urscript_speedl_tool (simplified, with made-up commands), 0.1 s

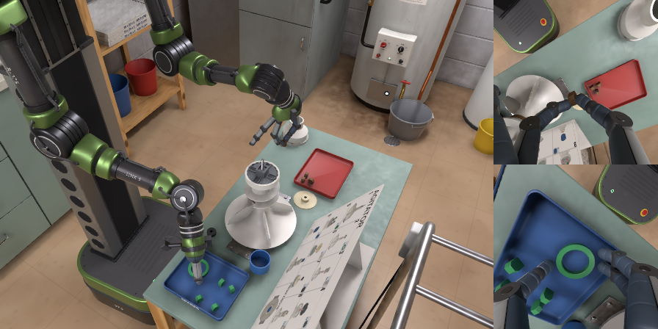R -137 961 550, 0 100 1, -16 -1 99, 65, tips 0 -42 145, 12 41 147, -12 40 147. L 113 794 894, -1 100 0, 90 1 44, 49, tips 0 8 144, 12 -103 128, -12 -13 145. Base. Camera 1722, 0 71 70, 100 0 0

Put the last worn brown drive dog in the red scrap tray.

right: speedl(in_tool([0.000, 0.000, 0.000, 0.00, 0.00, 0.00]), a=5)
right: rq_move(123)
right: set_thumb([0.000, 0.000, 0.000])
right: set_index([0.000, 0.000, 0.000])
right: set_middle([0.000, 0.000, 0.000])
left: speedl(in_tool([-0.002, 0.231, 0.136, 0.00, 0.00, 0.00]), a=5)
left: rq_move(186)
left: set_thumb([0.000, 0.000, 0.000])
left: set_index([0.000, 0.000, 0.000])
left: set_middle([0.000, 0.000, 0.000])
set_base([0.000, 0.000, 0.00])
